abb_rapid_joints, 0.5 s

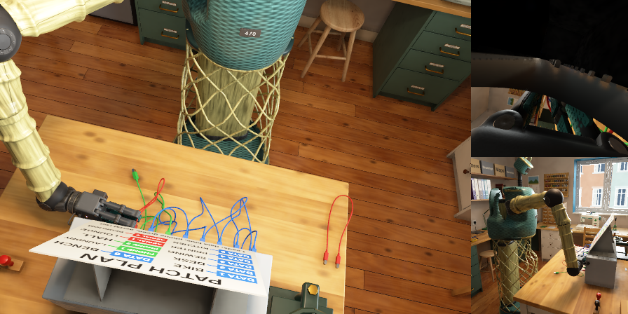R joints 106 38 1 96 69 -83 -79, 672 -307 151, 28 96 0, 0 0 -100, 18. Torso joints 789. Base. Camera 1023 -142 1146, -49 11 -86, 2 99 12
MoveAbsJ [106.1,37.5,0.7,95.5,68.8,-82.7,-79.2], vmax, fine, tool0;
g_MoveTo 17.5;
Set_torso [788.6];
Set_base [0.0,0.0,0.0];

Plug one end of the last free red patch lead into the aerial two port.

MoveAbsJ [106.6,38.4,-0.2,95.3,67.4,-83.3,-79.0], vmax, fine, tool0;
g_MoveTo 30.2;
Set_base [-0.1,0.0,0.0];
